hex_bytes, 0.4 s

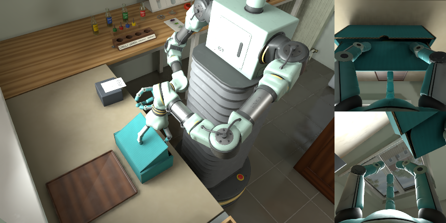R -107 855 798, -82 3 -57, 26 -87 -42, 30, tips 0 -23 147, 20 12 147, -20 11 146. L -40 872 618, -18 97 -13, 89 11 -44, 96, tips 0 56 146, 49 -27 146, -48 -27 146. Base. Camera 989, 2 75 66, 100 -2 0

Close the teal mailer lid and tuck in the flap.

8007FB7FF800800800C9080080080080080080080080080081B8058128247CD7FD572800800800800800800800800800800800800
